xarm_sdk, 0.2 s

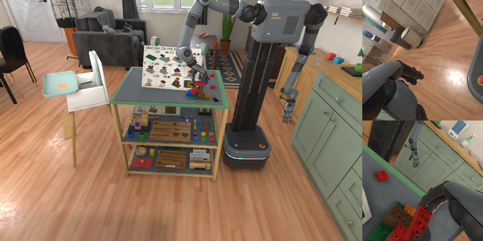R 267 -507 926, 0 0 -100, 1 100 0, 57, tips 17 9 123, 27 83 125, 6 83 125, -14 43 57. L 112 260 535, 19 14 -97, -85 52 -9, 96, tips 17 13 122, 29 -106 123, 6 -107 125, -18 -107 121. Base. Camera 1532 -633 1520, -81 1 -59, -1 100 2
right.set_servo_cartesian([267.2, -507.0, 925.8, 180.0, 0.3, 179.6])
right.set_gripper_position(508)
right.move_thumb(16.6, 8.9, 123.4)
right.move_index(26.8, 82.8, 124.6)
right.move_middle(5.6, 82.7, 124.7)
right.move_ring(-13.6, 43.0, 56.8)
left.set_servo_cartesian([111.6, 260.1, 535.0, -174.5, 12.9, -120.4])
left.set_gripper_position(850)
left.move_thumb(16.9, 12.7, 121.9)
left.move_index(29.1, -106.0, 123.5)
left.move_middle(5.6, -107.0, 124.6)
left.move_ring(-18.0, -107.0, 121.0)
base.move(0.0, 0.0, 0.0)

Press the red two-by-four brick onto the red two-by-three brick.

right.set_servo_cartesian([264.9, -507.7, 925.9, 180.0, 1.2, 179.4])
right.set_gripper_position(377)
right.move_thumb(19.7, 41.9, 117.3)
right.move_index(25.9, 65.6, 122.6)
right.move_middle(5.6, 65.8, 121.2)
right.move_ring(-13.5, 43.1, 56.8)
left.move_middle(5.6, -106.9, 124.6)
base.move(-0.2, 0.0, 0.0)
